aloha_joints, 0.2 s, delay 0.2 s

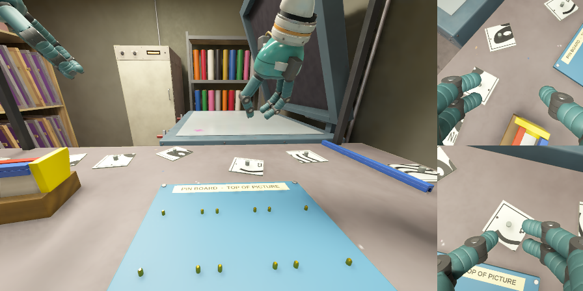R joints 87 52 -61 103 -116 79 -39, 575 -96 167, 51 12 -85, 32 -95 5, 24, tips 0 -21 146, 12 20 147, -12 20 147. L joints 62 70 -17 94 -87 89 -110, 542 294 255, 37 -42 -83, -80 -60 -5, 60, tips 0 39 145, 12 -38 147, -12 -38 146. Torso joints 474. Base. Head 0 20. Camera 201 0 216, 94 0 -34, 0 -100 0
[1.075, 1.218, -0.295, 1.644, -1.523, 1.551, -1.921, 0.48, 0.000, 0.039, 0.145, 0.012, -0.038, 0.147, -0.012, -0.038, 0.146, 1.523, 0.900, -1.072, 1.793, -2.024, 1.379, -0.688, 0.19, 0.000, -0.021, 0.146, 0.012, 0.020, 0.147, -0.012, 0.020, 0.147, 0.474, 0.000, 0.000, 0.000, -0.002, 0.349]

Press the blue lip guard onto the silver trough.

[1.075, 1.218, -0.296, 1.645, -1.524, 1.551, -1.919, 0.48, 0.000, 0.040, 0.145, 0.012, -0.038, 0.147, -0.012, -0.038, 0.147, 1.523, 0.901, -1.072, 1.793, -2.024, 1.379, -0.688, 0.19, 0.000, -0.021, 0.145, 0.012, 0.020, 0.146, -0.012, 0.020, 0.147, 0.474, 0.029, -0.068, -0.069, -0.003, 0.349]
